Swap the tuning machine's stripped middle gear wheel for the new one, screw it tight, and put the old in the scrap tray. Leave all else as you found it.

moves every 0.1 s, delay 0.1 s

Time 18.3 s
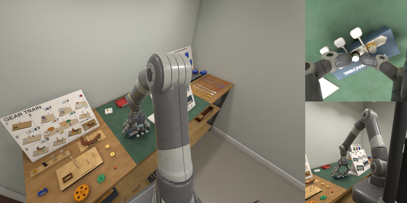C540 R474677384500600500401500510015t500480657i530608671m500518660r470610669e508537324

R500500500500550500500i500509493r500508494
R500500500500553500500
R500499500500554500500i500506496r500505496
R500500500500553500500i500504497r500505496
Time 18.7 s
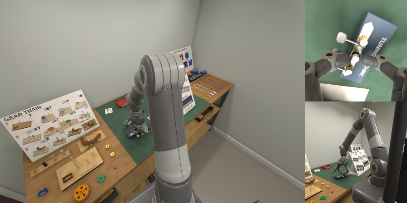C540 R474677384500600500437500578016t500479658i530614666m500519660r470618663e503537322

R500500500500553500500i500505496r500505495
R500500500500552500500t500505500i500508493m500496500r500505495
R500500499500547500500m500495500r500504496
R500500499500540500500t500502500m500499500
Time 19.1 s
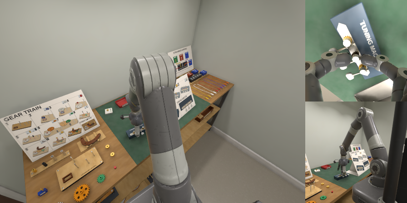C540 R474677384500600500513500599013t500481658i530621660m500517660r470620661e497537320

R501500500500524500500t500504498i500501499m500494497r500503497
R501501499500505500500t500508495i500497502m500485491r500500499
R501501499500479500500t500513492i500494505m500478486r500496503
R500500499500456500500t500511493i500492506m500481488r500495504
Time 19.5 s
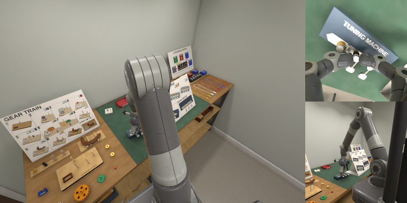C540 R474677384500600500536500593006t500484657i530618663m500514659r470617664e497537320

R500500499501447500500t500511494i500494504m500481489r500496503
R501500499500446500500t500510495i500496503m500482490r500497502
R501500499500446500500t500509495i500499500m500483491r500497502
R500501500500446500500t500508496i500501499m500485492
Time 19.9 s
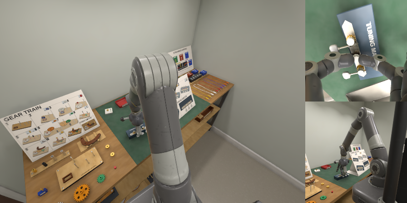C540 R475677384500600500458500591006t500485657i530607671m500514659r470608670e502537321

R500501500500447500500t500506496m500487493
R500501500500448500500t500505498i500498501m500490496r500501499
R500501500500452500500t500502499i500499501m500497498r500501499
R500501500500464500500t500499500m500501500r500501499
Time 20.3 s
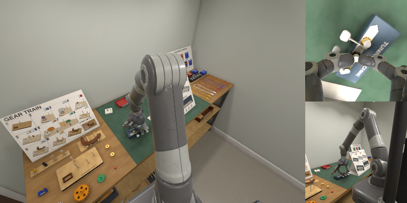C540 R474677384500600500405500531006t500484657i530607671m500514659r470605672e508537323

R500501501499499500500t500498500m500502500r500503498
R499501501499534500500t500497500m500503500
R499500500500551500500t500497500
R500500500500554500500m500502500
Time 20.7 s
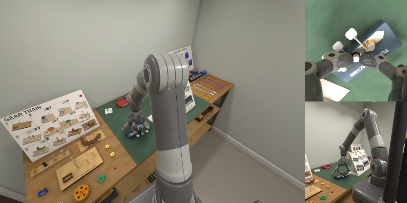C540 R474678384500600500410500544012t500482657i530607671m500517659r470603674e505537323

R500500500500554500500m500501500
R500500500500553500500t500498500i500508494r500508495e490499496
R500499500500553500500t500498501i500512491r500515490
R500499500500552500500t500504502i500516487m500497501r500521484
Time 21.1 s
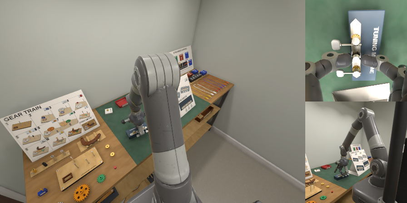C540 R475678384500600500473500596015t500480657i530610668m500518659r470606671e500537321

R500500500500547500500t500504501m500496501
R500500500500540500500i500507494
R500500500500525500500t500504497i500501500m500493496r500502498
R500500500500505499500t500509494i500493506m500485490r500496503
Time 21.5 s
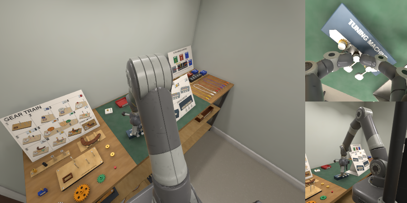C540 R475677384499600500539500592010t500483658i530624657m500516661r470624658e496537319

R500500499500478499500t500512492i500493506m500479486r500492507
R500500499500456500500t500510494i500491508m500482489r500492506
R500499499500448501500t500510495i500494504m500482490r500492506
R500499499500447500500i500495504m500483491r500492506
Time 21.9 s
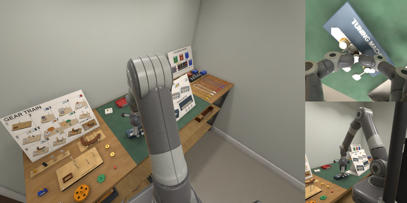C540 R475678384500600500498500600006t500485656i530614666m500514659r470616665e500537321

R500500500500446500500t500509496i500493504m500485492r500492505
R500500500500446500500t500507497i500493504m500486493r500492505
R500500500500447500500t500506497m500488494r500493504
R500500500500448500500t500504498i500497502m500492496r500496503
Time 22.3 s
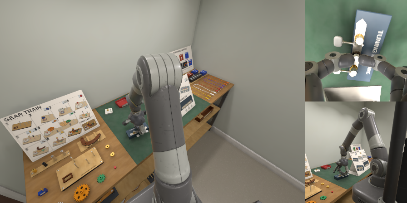C540 R475677384500600500425500566006t500485657i530605671m500514659r470606671e505537323

R500500500500453500500t500502499i500501500m500497498r500501500
R500500500500464500500t500499500i500503498m500501500r500504498
R499500500500499500500t500498500m500502500
R499501500500534500500t500497500m500503500
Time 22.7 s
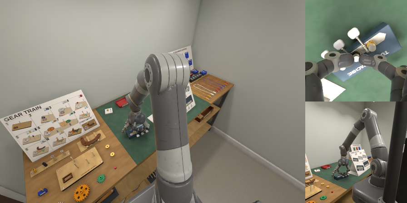C540 R475677384500600500401500512009t500484657i530606671m500516660r470607671e508537324

R499500500500550500500t500497500
R500500499500554500500
R500500500500554500500
R500500500500553500500t500498500i500506496r500506495
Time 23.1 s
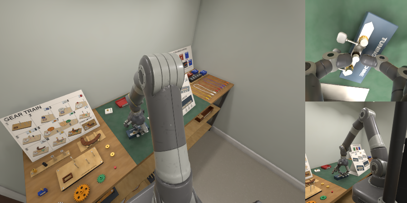C540 R475678384500600500437500577014t500481657i530607670m500518660r470608670e502537322

R500500500500553500500i500512492r500508494e492499496
R500500500500552500500t500504501i500516488m500496500r500516487
R500500500500548500500t500503500i500511491m500497499r500512491
R500500500500540500500t500508497i500502498m500488494r500503498
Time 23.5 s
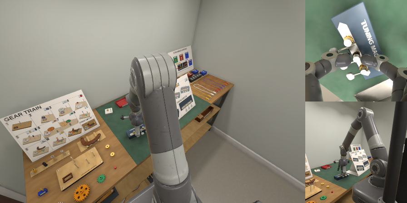C540 R474677384500600500513500599012t500481658i530621660m500517660r470620661e498537320

R500500499500524500500t500501499i500503497m500497499r500503498
R500500499500505500500t500506496i500501499m500488494r500498501
R500499499500479500500t500512493i500499501m500480488r500496504
R500500499500456500500t500513493i500495504m500477486r500493506
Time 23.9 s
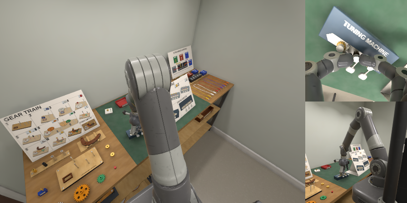C540 R474678384500600500536500593007t500484656i530619662m500514659r470620661e497537320

R500500499500447500500i500493505m500478487r500493505
R500500499500446500500t500510495i500493505m500480489r500493505
R500500500500446500500t500509496i500493505m500483491r500493505
R500500500500447500500t500507496i500492505m500485492r500492505
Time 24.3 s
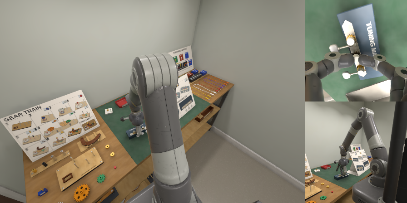C540 R474677384500600500458500591006t500485656i530611668m500514659r470612668e503537322

R500500500500447501500t500506497i500494504m500487493
R500500500500448501500t500504498i500498501m500491495r500498501
R500500500500452500500t500502500i500503498m500497499r500503498
R500501500500460500500t500499500i500504498m500501500r500505497
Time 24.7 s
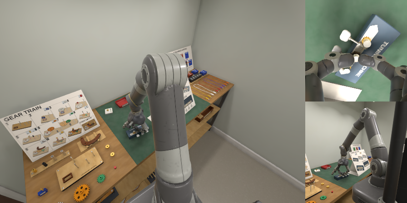C540 R474677384500600500405500532006t500484657i530606672m500514660r470605671e508537324

R500501500500477500500t500498500m500502500
R500501500500493500500t500497500m500503500
Rt500497500m500503500
R500500500t500497500
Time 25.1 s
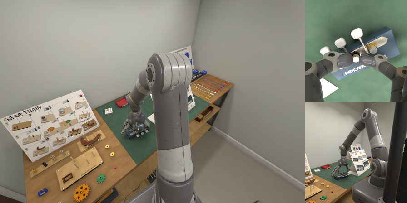C540 R475678384500600500400500502011t500482657i530609669m500517660r470610669e510537325

R500499500500504500500
R500499500500522500500i500506496r500505496
R500500500500542500500i500508494r500510493
R500500500500551500500t500499501i500508494r500511491
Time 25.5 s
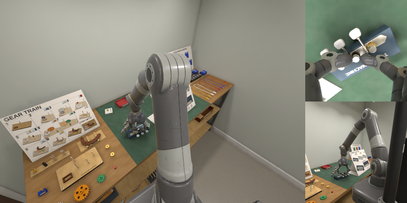C540 R475677384500600500404500526015t500480657i530612668m500518660r470612667e507537324

R500500500500553500500i500508494r500509493
R500500500500553500500i500507494r500506495
R500500500500553500500
R500500500500553500500i500505496r500501499
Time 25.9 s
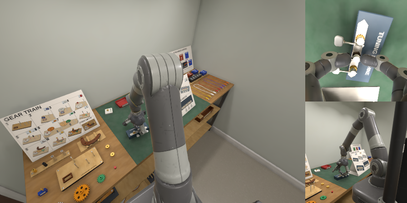C540 R475678384500600500454500589016t500479658i530620661m500518660r470624658e501537321

R500500500500552500500t500504500m500496500
R500500500500547500500t500505500i500503497m500495500r500501499
R500500500500540500500t500505500
R500500500500524500500t500503498i500499501m500494496r500501499
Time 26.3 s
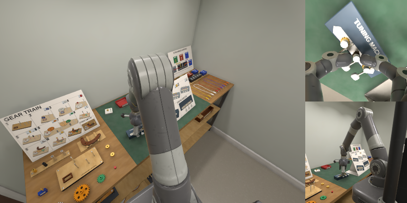C540 R475677384500600500528500596010t500482658i530624658m500516660r470623659e496537319

R500500499500505499500t500507495i500494505m500486491r500497502
R500500499500479499500t500511492i500493506m500479486r500493505
R500499499500456500500i500492506m500481488r500492506
R500499499500447501500t500511494i500492506m500480489r500495504
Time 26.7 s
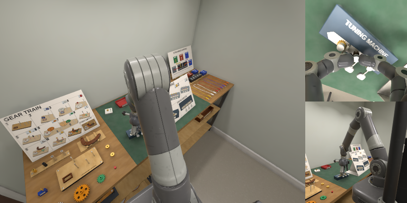C540 R475678384500600500520500598006t500484656i530618662m500514659r470614666e498537320

R500499499500446500500t500510495i500492506m500482490r500498502
R500499499500445500500t500509496i500492505m500483491r500499500
R500499499500446500500t500508496i500492505m500484492r500499501
R500499499500447500500t500507497i500492505m500486493r500497502e517501506
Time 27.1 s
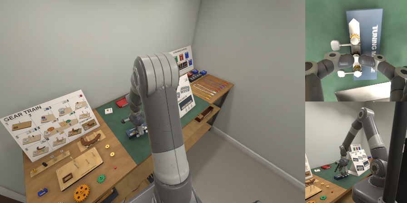C540 R475678384500600500440500580006t500485657i530608669m500514659r470608670e503537322

R500500499500448500500t500505498i500495503m500490495r500496502
R500500500500452500500t500502499i500501499m500496498r500499501
R500500500500464500500t500499500i500505497m500501500r500502499
R500500500500499500500t500498500i500505497m500502500
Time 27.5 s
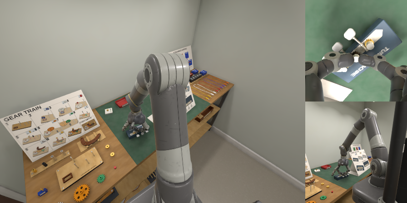C540 R475677384500600500401500516007t500484657i530604672m500515660r470607671e509537324

R500500500500534500500t500497499m500503499
R499500500500550500500r500501499
R500500500500554500500m500502500
R500500500500554500500t500498500i500503498r500503498
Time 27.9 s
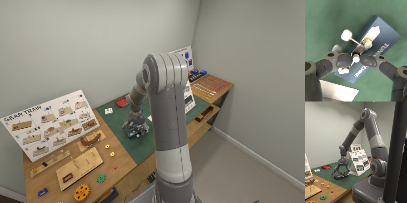C540 R475677384500600500422500562013t500481656i530608670m500518659r470607671e505537323

R500500500500553500500t500498501i500510493r500509493
R500499500500553500500i500512491r500509494
R500499500500552500500t500504501i500513490m500496500r500516487
R500500500500548500500t500505501
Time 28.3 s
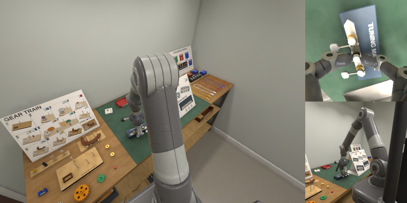C540 R475677384500600500493500600015t500479657i530618663m500518660r470611668e499537320

R500501500500540500500t500501500m500499500
R500500499500524500500t500503498i500499500m500494497r500504496
R500500499500505500500t500508495i500496504m500485492r500499500
R501500500500479500500t500513492i500493506m500477485r500496504
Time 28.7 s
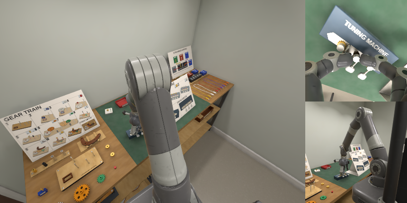C540 R474677384500600500541500591009t500483657i530623659m500515659r470620661e496537319

R500500499500456500500t500512493i500492506r500495504
R500500499501447500500t500513494i500492506m500478487r500495504
R500500499500446500500t500511495i500492506m500480489r500494504
R500500500500446500500t500510495i500492505m500482490r500495504
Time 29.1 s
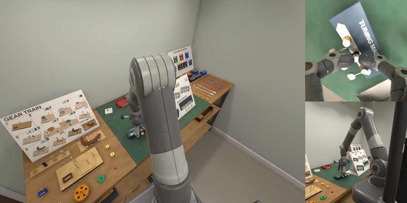C540 R474677384500600500477500597006t500485656i530614666m500514659r470613667e501537321

R500500500500447500500t500508496i500492505m500484491r500497502
R500501500500447500500t500506497i500492505m500487493
R500501500500448500500t500504498m500491495
R500501500500452500500t500501499i500501500m500497498
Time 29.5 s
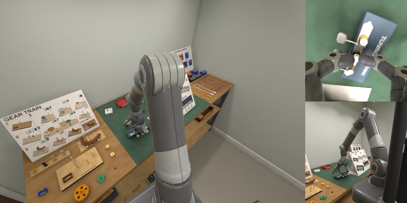C540 R475677384500600500413500549006t500485656i530604672m500514660r470608670e507537323

R500501500500464500500t500499500i500504497m500501500
R500500500500499500500t500498500i500504497m500502500
R499500500500534500500t500497500m500503500
R499501500500550500500t500497500
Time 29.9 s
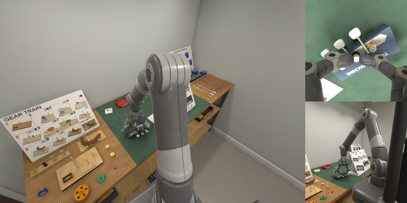C540 R475677384500600500403500526010t500483656i530607670m500516660r470609670e507537323

R500500500500554500500m500502500
R500499500500554500500t500498500m500501500
R500500500500553500500t500498501i500508495r500507495
R500500500500553500500i500512491r500511492
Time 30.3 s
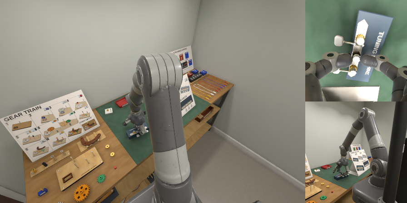C540 R474677384500600500454500589014t500481656i530608669m500518660r470609670e501537321

R500500500500552500500t500504501i500515488m500496500r500515488
R500500500500548500500
R500500500500540500500t500500501i500506495m500500501
R500500500500524500500t500503498i500499501m500494496r500500499
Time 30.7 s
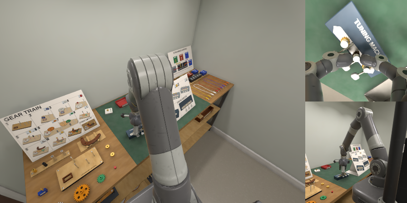C540 R475677384500600500528500596010t500483658i530624658m500516660r470623658e496537319

R500500499500505500500t500508495i500494505m500485491r500496503
R500500499500479500500t500514491i500493506m500477485r500493506
R500500499500456500500i500492506r500492506
R500499499500447500500t500513493i500492506m500478487r500492506e517499505
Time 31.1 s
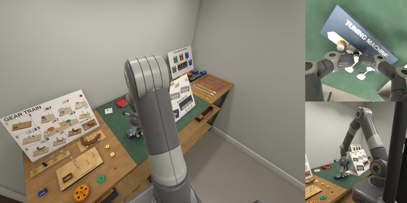C540 R475677384500600500519500598006t500485656i530619662m500514658r470619662e498537320

R500499499500446500500t500512494i500492506m500480488r500492506
R500500499500446500500t500510495i500492505m500481490r500492505
R500500500500447501500t500509496i500492505m500483491r500492505
R500500500500447501500t500507496i500492505m500485492r500492505
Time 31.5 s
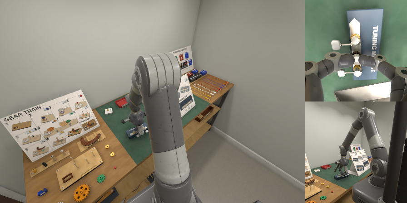C540 R475677384500600500439500580006t500485657i530608669m500514659r470608669e505537322

R500500500500448500500t500505497i500495503m500489494r500495503
R500500500500453500500t500502499i500501499m500496498r500501500
R500501500500461500500t500499500i500505497m500501500r500505497
R500501500500477500500t500498500m500502500r500504497
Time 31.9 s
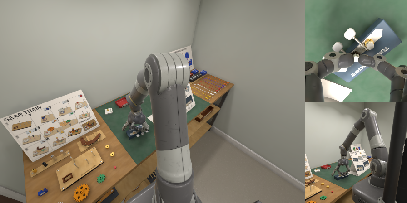C540 R475677384500600500401500516007t500484657i530604671m500515659r470605672e510537324

R499500500500493500500t500497500m500503500
hold
R500500500t500498500
R501500500500504500500
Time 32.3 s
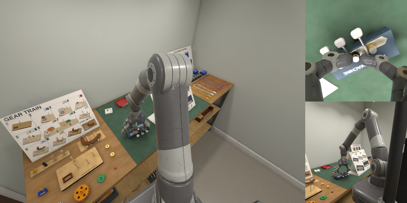C540 R474677384500600500400500503013t500481657i530608669m500518660r470608669e510537325

R500500500500522500500
R500500500500542500500t500499500i500507495r500507496
R500500500500551500500t500498501i500512492m500501500r500511493
R500500500500553500500i500513491r500512491
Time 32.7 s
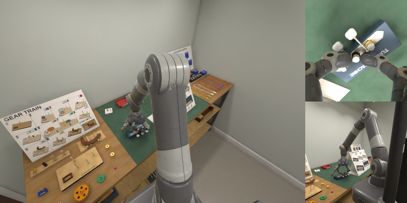C540 R475677384500600500411500545014t500480657i530612667m500518660r470612667e506537323

R500500500500553500500i500509493r500509493
R500500500500553500500i500504496r500506495
R500500500500553500500i500503497r500504497
R500500500500552500500t500504500m500496500
